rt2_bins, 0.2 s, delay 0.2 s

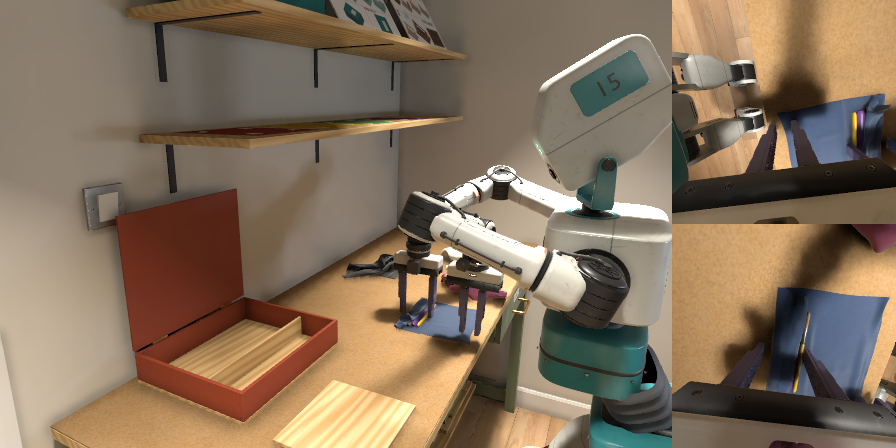R 485 -106 16, -1 0 -100, -100 -1 1, 72. L 313 -35 32, 2 1 -100, 100 2 2, 27. Base. Camera 30 1109 596, 49 -83 -25, -86 -51 -1

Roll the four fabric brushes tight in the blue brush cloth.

0 129 128 128 128 128 128 143 128 128 128 128 128 128 201 128 128 128
